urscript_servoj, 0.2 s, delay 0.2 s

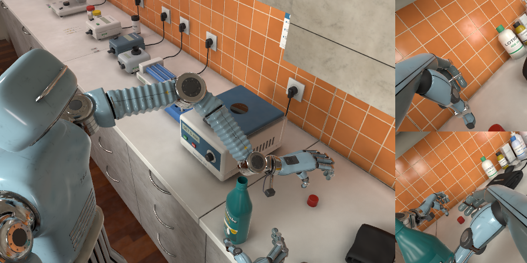R joints 28 33 -21 97 92 -38 31, 547 11 179, -30 92 -24, 95 31 0, 108, tips 17 26 127, 25 155 127, 7 155 127, -11 157 123, -27 155 103. L joints 87 51 -115 75 9 -50 127, 755 288 130, 40 13 -91, -86 -29 -42, 62, tips 16 -50 128, 25 -128 128, 7 -129 127, -11 -129 122, -28 -132 106. Torso joints 449. Camera 470 -483 972, -10 75 -66, 99 14 0
servoj([0.4853, 0.5840, -0.3724, 1.6907, 1.5971, -0.6578, 0.5371]) # right
rq_move(0) # right
set_thumb([0.017, 0.026, 0.127]) # right
set_index([0.025, 0.155, 0.127]) # right
set_middle([0.007, 0.155, 0.127]) # right
set_ring([-0.011, 0.157, 0.123]) # right
set_little([-0.027, 0.155, 0.103]) # right
servoj([1.5236, 0.8878, -2.0010, 1.3088, 0.1507, -0.8665, 2.2090]) # left
rq_move(109) # left
set_thumb([0.016, -0.050, 0.128]) # left
set_index([0.025, -0.128, 0.128]) # left
set_middle([0.007, -0.129, 0.127]) # left
set_ring([-0.011, -0.129, 0.122]) # left
set_little([-0.028, -0.132, 0.106]) # left
set_torso([0.449])

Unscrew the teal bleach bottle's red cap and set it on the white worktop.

servoj([0.4860, 0.5857, -0.3732, 1.6929, 1.5937, -0.6567, 0.5412]) # right
set_thumb([0.016, 0.022, 0.126]) # right
set_middle([0.006, 0.155, 0.127]) # right
set_ring([-0.011, 0.156, 0.123]) # right
set_little([-0.028, 0.156, 0.102]) # right
servoj([1.5455, 0.9247, -1.9993, 1.3855, 0.1098, -0.9224, 2.2254]) # left
set_middle([0.007, -0.128, 0.127]) # left
set_ring([-0.011, -0.129, 0.123]) # left
